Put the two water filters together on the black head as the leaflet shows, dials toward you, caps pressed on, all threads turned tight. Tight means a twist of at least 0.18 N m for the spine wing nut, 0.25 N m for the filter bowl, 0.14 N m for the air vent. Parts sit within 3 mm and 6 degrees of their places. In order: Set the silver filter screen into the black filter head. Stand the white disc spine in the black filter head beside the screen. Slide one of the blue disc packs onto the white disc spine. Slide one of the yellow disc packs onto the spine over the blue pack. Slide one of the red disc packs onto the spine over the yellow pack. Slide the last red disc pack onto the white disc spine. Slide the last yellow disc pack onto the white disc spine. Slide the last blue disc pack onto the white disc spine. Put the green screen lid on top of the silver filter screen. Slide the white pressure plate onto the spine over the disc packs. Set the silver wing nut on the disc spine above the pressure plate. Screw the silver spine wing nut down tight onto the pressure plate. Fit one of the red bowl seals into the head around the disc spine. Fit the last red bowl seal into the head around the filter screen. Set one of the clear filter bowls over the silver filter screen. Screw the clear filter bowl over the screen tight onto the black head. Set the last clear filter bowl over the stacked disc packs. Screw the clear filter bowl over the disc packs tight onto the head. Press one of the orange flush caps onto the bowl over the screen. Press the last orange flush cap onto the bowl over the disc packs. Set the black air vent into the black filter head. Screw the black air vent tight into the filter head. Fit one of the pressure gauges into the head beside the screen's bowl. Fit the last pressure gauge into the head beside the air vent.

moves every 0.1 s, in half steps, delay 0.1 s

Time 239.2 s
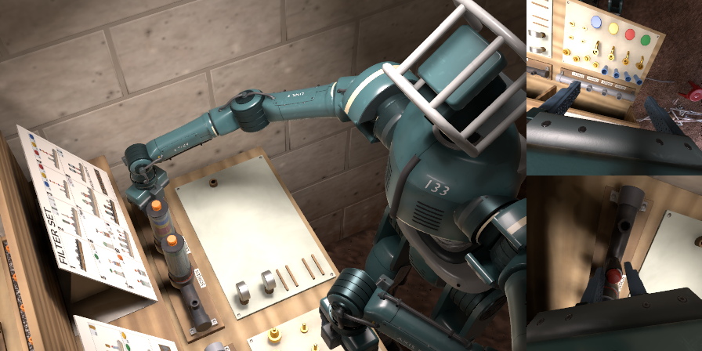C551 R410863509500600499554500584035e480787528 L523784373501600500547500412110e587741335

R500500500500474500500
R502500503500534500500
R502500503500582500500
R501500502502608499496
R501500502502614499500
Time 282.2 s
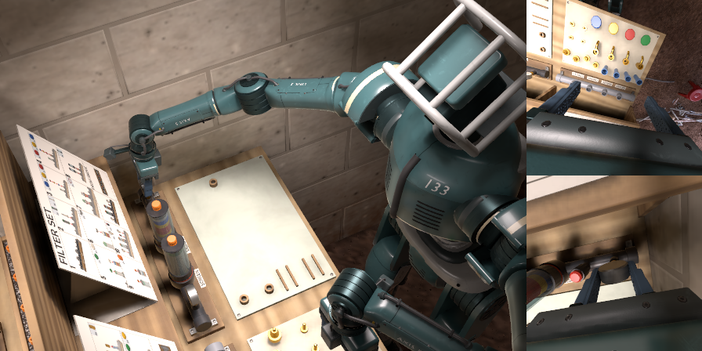C551 R402857525486599492459501591047e482783539 L523784373500600500547500412110e587740335

R500526500
R501530502
R501540502
hold
R499540503
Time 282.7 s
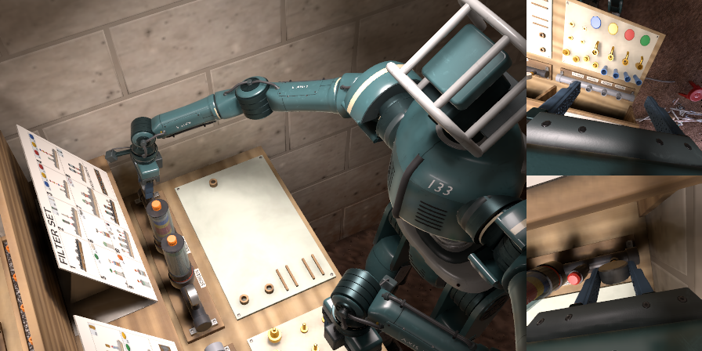C551 R402859525485598492459501591047e482785536 L524784372500600500547500412110e587740335

hold
hold
R499522503
R499508503
R499500503
R499494503
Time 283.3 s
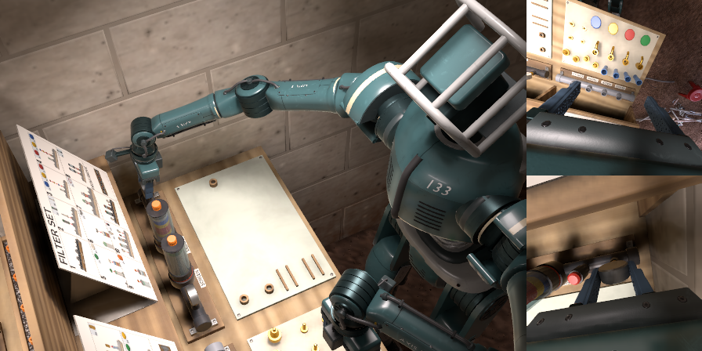C551 R402859525485599492459501591047e482785538 L524785372500600500547500412110e587741335

hold
R499492503
hold
hold
R499492503500500500513
hold
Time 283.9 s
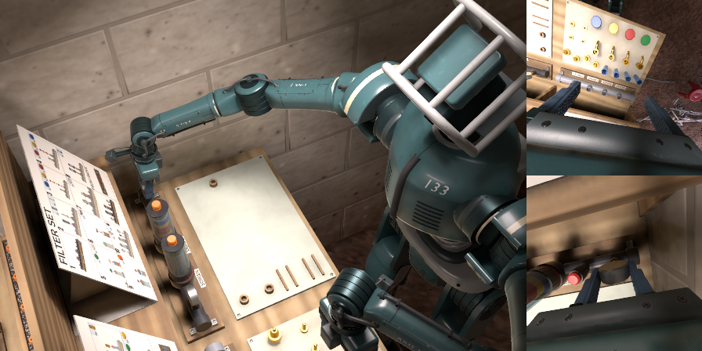C551 R402859525485599492459501591047e482784539 L523784373501600500547500412110e587740335

hold
hold
hold
hold
R500476500
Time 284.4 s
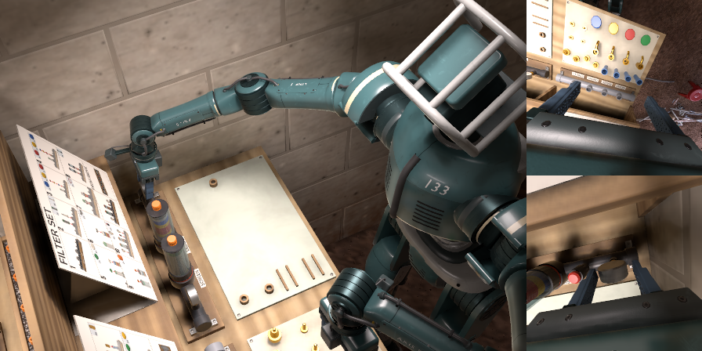C551 R402858525485599492459501591060e482784539 L523784373501600500547500412110e587740335

R503450501
R517426508
R537420516
R555420526
R568428530
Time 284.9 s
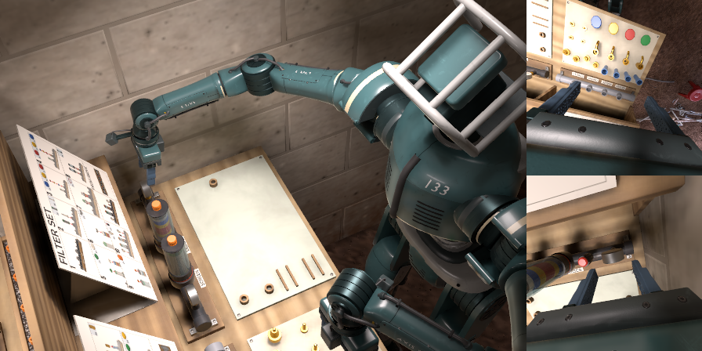C551 R407843528485599492459501591060e486778549 L523784373501600500547500412110e587740335

R571432532
R571434532
R571432532498500501500
R566442528
R545476521
